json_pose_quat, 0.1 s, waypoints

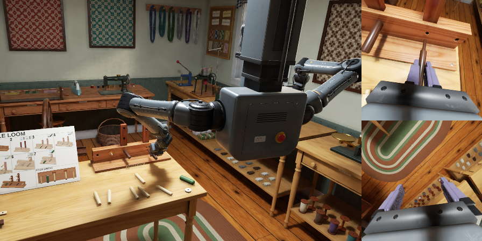R 383 -508 382, 14 6 -99, 91 -41 10, 94. L 570 292 81, 70 12 -71, 16 -99 -1, 17. Base. Camera -930 682 836, 89 -33 -33, -33 -94 6
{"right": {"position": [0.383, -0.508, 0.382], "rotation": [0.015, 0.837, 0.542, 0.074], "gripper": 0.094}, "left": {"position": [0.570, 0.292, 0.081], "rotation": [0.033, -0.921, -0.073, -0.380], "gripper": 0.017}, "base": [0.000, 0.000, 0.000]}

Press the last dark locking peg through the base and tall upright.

{"left": {"position": [0.586, 0.294, 0.083], "rotation": [0.027, -0.922, -0.067, -0.381], "gripper": 0.000}}
